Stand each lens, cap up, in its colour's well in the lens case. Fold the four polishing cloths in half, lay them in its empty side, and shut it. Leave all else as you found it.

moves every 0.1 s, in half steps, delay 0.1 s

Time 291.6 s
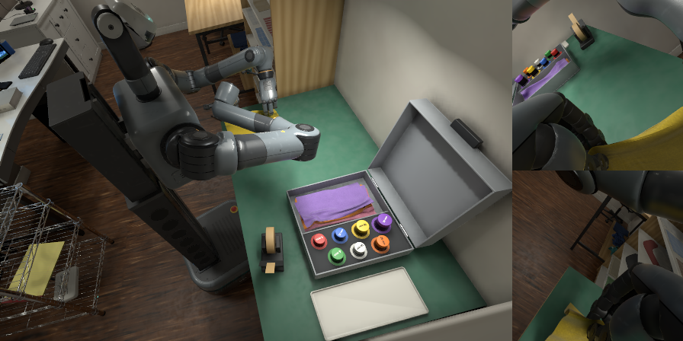C553 R448685463500600500486500599000t518545621i524558624m506555623r486543556e514637372 L488685463500600500486500599000t518456620i525442624m506446623r486458557e403660497

R499466491500490500500e511470498 L497466511500490500500
R499466494500490500500 L497466511500492500500
R499468494498492501500 L497466511500492500500
R500468493498492501500 L497466511500492500500
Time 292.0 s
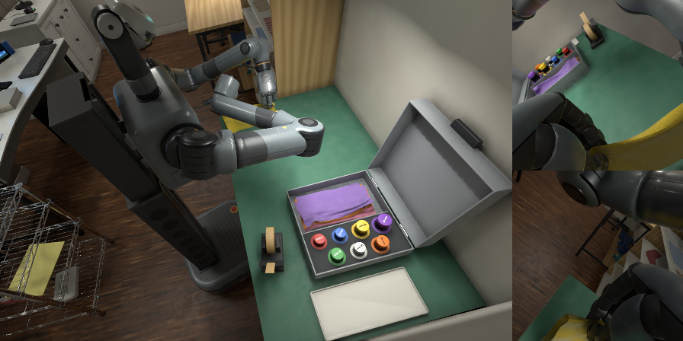C553 R447677461500600500478500598000t517545621i524557624m506555623r486543556e516631371 L487677466500600500478500598000t517456620i525442624m506446623r486458557e403658498

R499470494500492500500 L497470511500492500500
R498480497500494500500 L499480505500494500500
hold
hold
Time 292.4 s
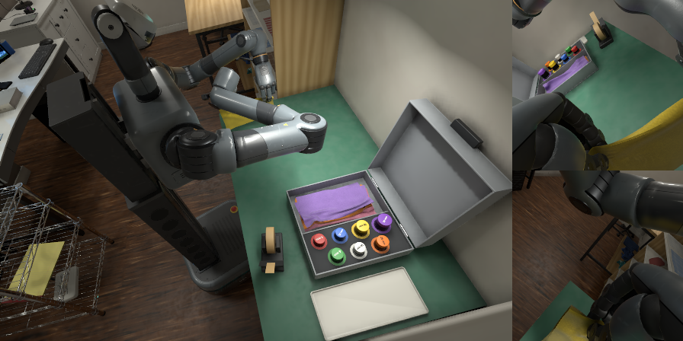C553 R447671460500600500473500596000t517545621i524557624m506555623r486543556e518627371 L487671468500600500473500596000t517455620i525442624m506446623r486458557e402656500

R502500499
hold
hold
L500500500
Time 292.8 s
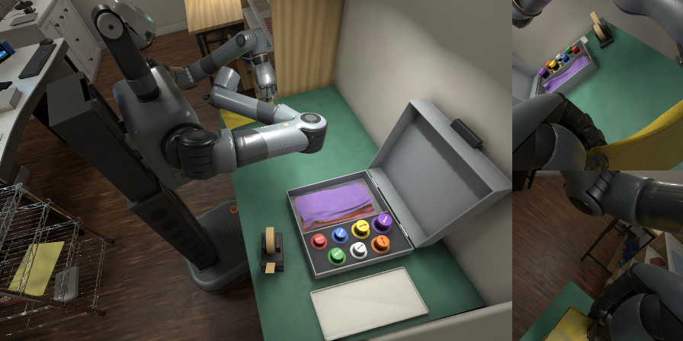C553 R447671460500600500473500596000t517545621i524557624m506555623r486543556e518627371 L487671468500600500473500596000t517455620i525442624m506446623r486458557e402656500

hold
hold
hold
hold
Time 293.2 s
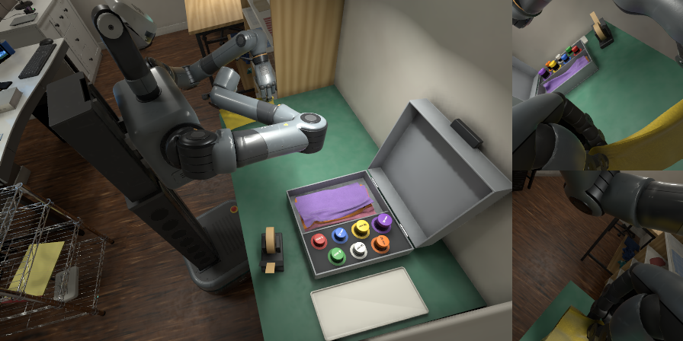C553 R447671460500600500473500596000t517545621i524557624m506555623r486543556e518627371 L487671468500600500473500596000t517455620i525442624m506446623r486458557e402656500

hold
hold
hold
hold
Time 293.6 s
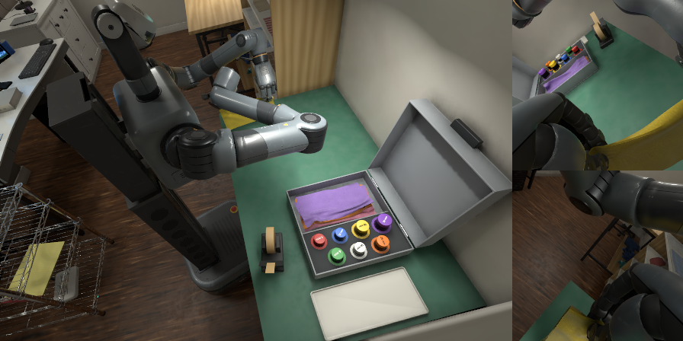C553 R447671460500600500473500596000t517545621i524557624m506555623r486543556e518627371 L487671468500600500473500596000t517455620i525442624m506446623r486458557e402656500

hold
hold
hold
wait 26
B500500493
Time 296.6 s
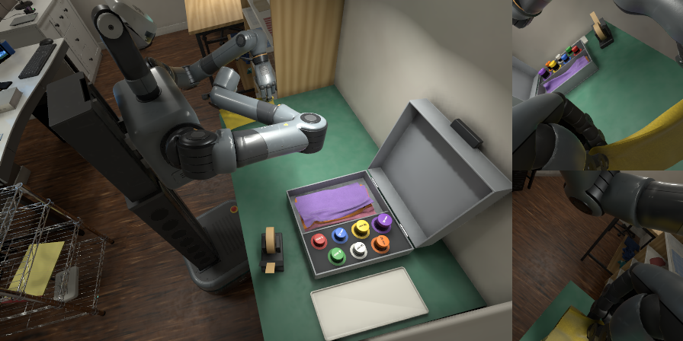C553 R447671460500600500473500596000t517545621i524557624m506555623r486543556e518627371 L487671468500600500473500596000t517455620i525442624m506446623r486458557e402656500

B500500482
B500500468
L502500496 B500500457
B500500446
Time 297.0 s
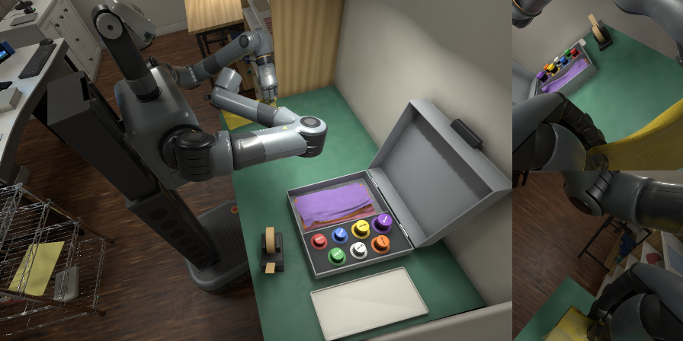C553 R451671458500600500477500597000t517545621i524557624m506555623r486543556e517627365 L491671464500600500477500597000t517456620i525442624m506446623r486458557e408656500

B500500439
B500500433
R502500499 L501498497 B500500428
B500500424
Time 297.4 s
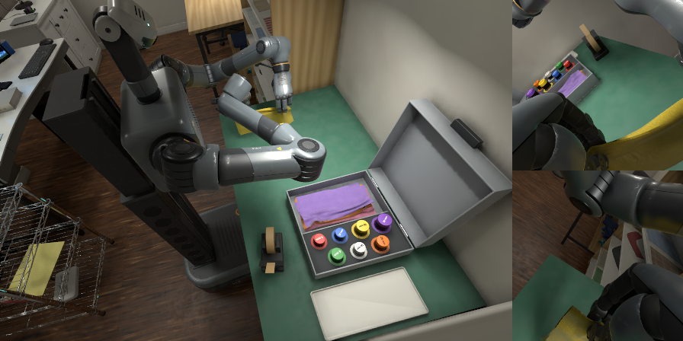C553 R464671448500600500495500600000t518545621i524558624m506555623r486543556e512627345 L504671447500600500495500600000t517455620i525442624m506446623r486458557e429656497

B500500423
R499498498 B500500424
B500500428
B500500432
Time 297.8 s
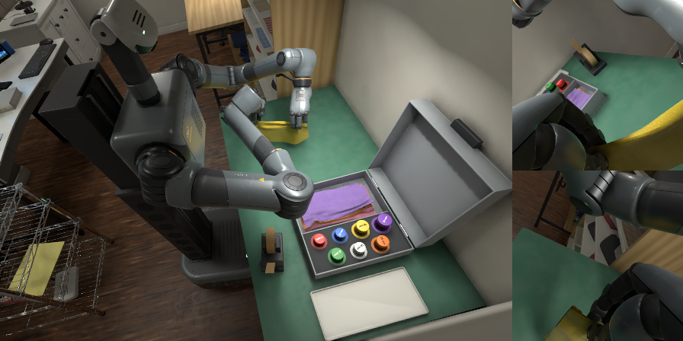C553 R477671432500600500518500598000t518545621i524558624m506555623r486543556e500627321 L516671422500600500518500598000t517455620i525442624m506446623r486458557e455656488

R498500501 B500500439
B500500448
L499500503 B500500458
B500500469
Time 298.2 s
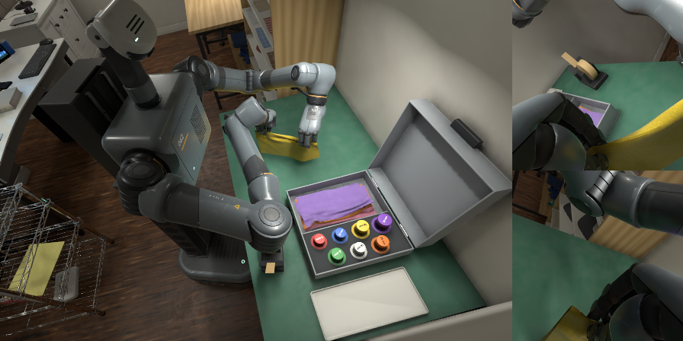C553 R485671417500600500537500593000t518545621i524558624m506555623r486543556e487627304 L521671400500600500537500593000t518455620i525442624m506446623r486458557e474656477

R499500503 B500500481
R499500503 B500500493
R499500503 L499500503
hold
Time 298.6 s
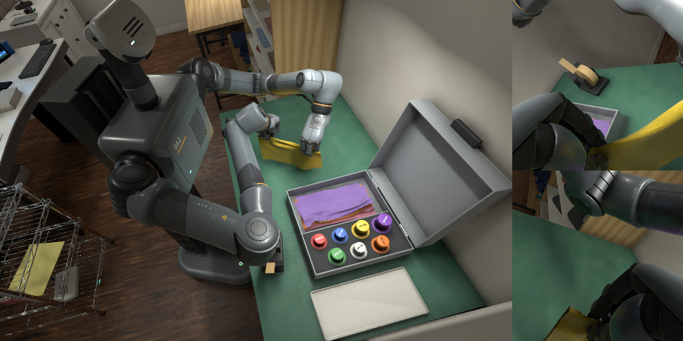C553 R487671412500600500543500590000t518545621i524558624m506555623r486543556e481627299 L522671392500600500543500590000t518455620i525442624m506446623r486458557e480656472

hold
hold
hold
hold
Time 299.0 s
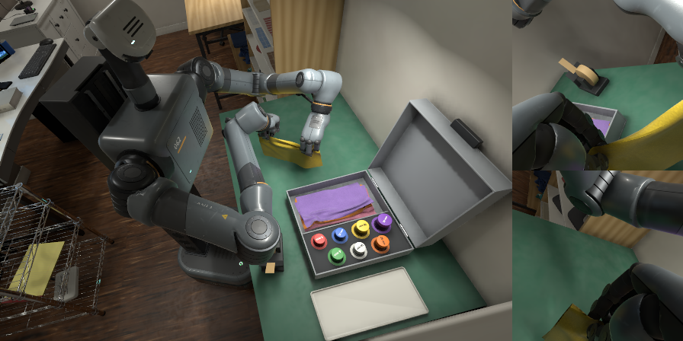C553 R487671413500600500543500590000t518545621i524558624m506555623r486543556e482627299 L522671393500600500543500590000t517455620i525442624m506446623r486458557e479656472

hold
hold
hold
hold
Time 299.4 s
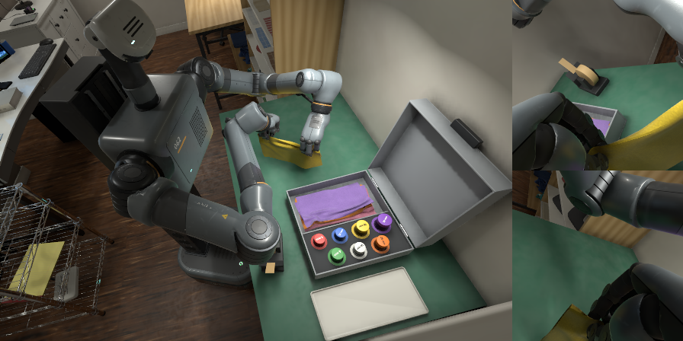C553 R487671413500600500543500590000t518545621i524558624m506555623r486543556e482627299 L522671393500600500543500590000t517455620i525442624m506446623r486458557e479656473

R511500491500490500500 L518500506500490500500
R522500482500478500500 L534500510500478500500
R528498476500474500500 L541500513500474500500
R528500474500474500500 L542500515500474500500
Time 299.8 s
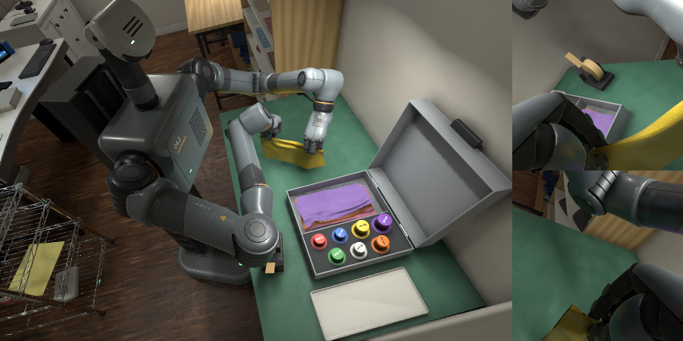C553 R489671411500600500535500594000t518545621i524558624m506555623r486543556e481625297 L526671394500600500535500594000t517455620i525442624m506446623r486458557e479656473

R531500474500472500500 L543500514500472500500
R533498473500468500500 L543500514500468500500
R534500470500466500500 L543500514501466497500
R537500468500468500500 L541500510501466497500
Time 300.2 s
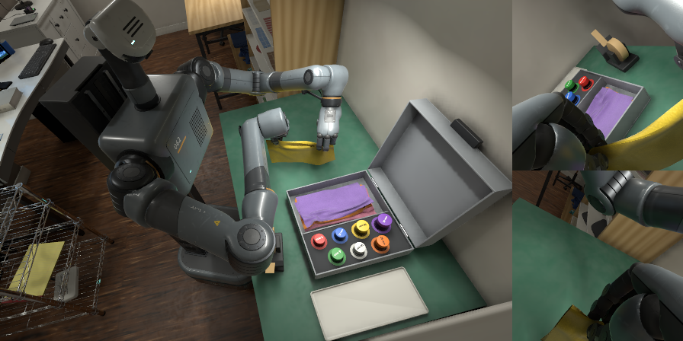C553 R496671405500600500513500599000t518545621i524557624m506555623r486543556e480620292 L535671397499600500514500599000t517455620i525442624m506446622r486458557e479655473

R536500467500470500500 L539500507500468500500
R534502463500472500500 L536502502500472500500
R534502459500472500500 L534504494499474498500
R531502458500474500500 L531504489499474498500
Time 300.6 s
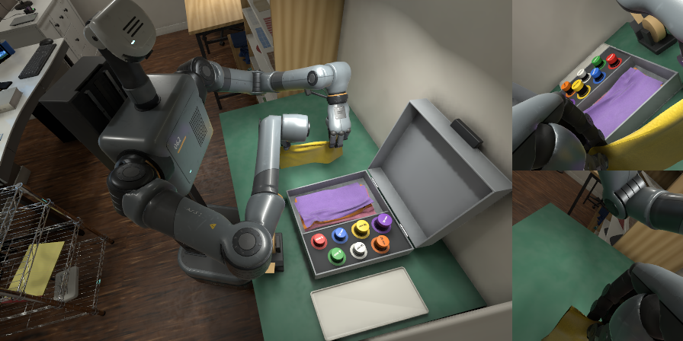C553 R504671397500600500490500600000t517545621i524557624m506555623r486543556e479619290 L544671399499600500490500599000t517455620i525442624m506446622r486458557e480655473

R525504457500480500500 L525504483502482499500
R523506456500488500500e491498485 L521506476502490499500
R518508456498494501500 L516506469499492498500
R515508456498494501500 L514506466499494498500
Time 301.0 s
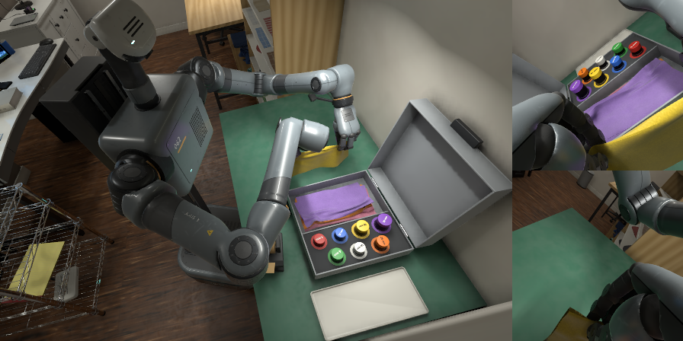C553 R510672389500600501476499597000t517545621i524557624m506555623r486543556e477620287 L550672396500600500476500597000t517455620i525442624m506446622r486458557e482656470

R512508458500496500500 L513508464502496499500
R511508461503498501500 L511510463504498500500
R510510462504500502500 L510510462504500500500
R508510463504500502500 L508510463503500501500
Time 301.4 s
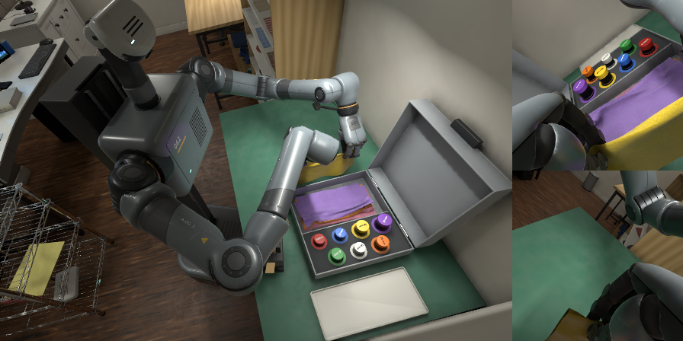C553 R513674379500600501472498596000t517545621i524557624m506555623r486543556e474621282 L553674387500600502473498596000t517455620i525442624m506446622r486458557e486656465

R508510463503500501500 L508510463503500501500
R506512464503500501500 L509510464504500500500
R506514464505500501500 L507512465505500501500
R507516465505500501500 L507514465
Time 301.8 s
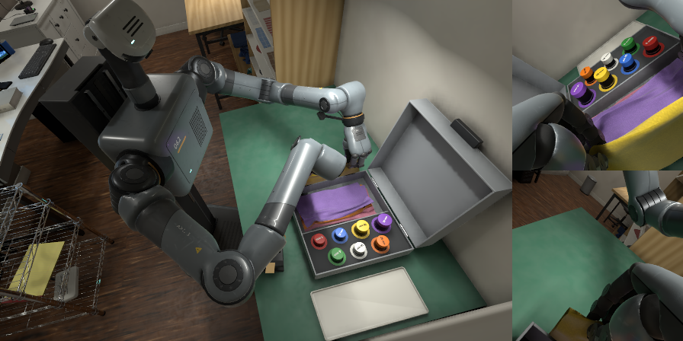C553 R515676370499600504472496596000t517545621i524557624m506555623r486543556e470623278 L555677379499600505473495596000t517455620i525442624m506446622r486458557e490655458

R509516464503500501500 L508514467503500501500
R505516466504500502500e487502487 L508516467504500500500
R505516466504500502500 L507516465504500500500
R507518465504500502500 L507518465504500500500
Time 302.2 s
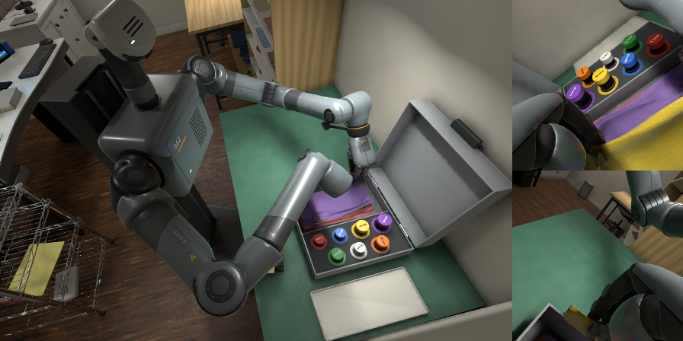C553 R517680364498600508472492596000t517545621i524557624m506555623r486543556e466624274 L556680372498600508473492596000t517455620i525442624m506446622r486458557e493654452

R507520465505500501500 L507520465505500501500
R506522464505500501500 L507522465505498501500
R508524463505500501500 L508522463505500501500
R507522465505500501500 L507522465505500501500
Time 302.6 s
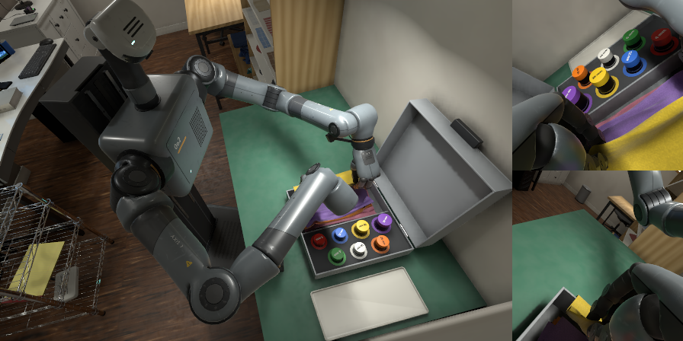C553 R518685355496599512473487595000t517545621i524557624m506555623r486543556e463627272 L558685363497599512473487595000t517455620i525442624m506446622r486458557e496653444

R504514479 L505512481
L501504495
R498498501500500500500
hold
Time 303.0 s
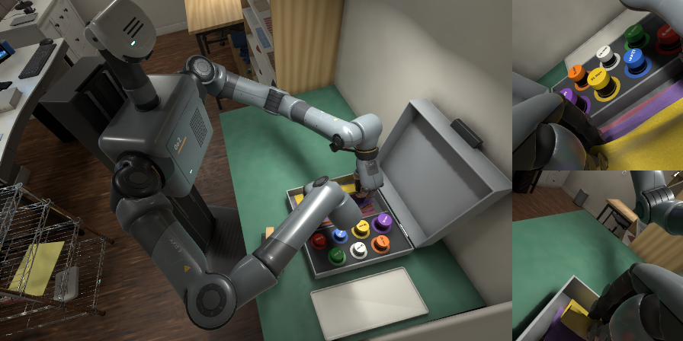C553 R519688350496599515473485595000t517545621i524557624m506555623r486543556e461629271 L559688359496599515473484595000t517455620i525442624m506446622r486458557e497653439

R500500500
hold
hold
hold
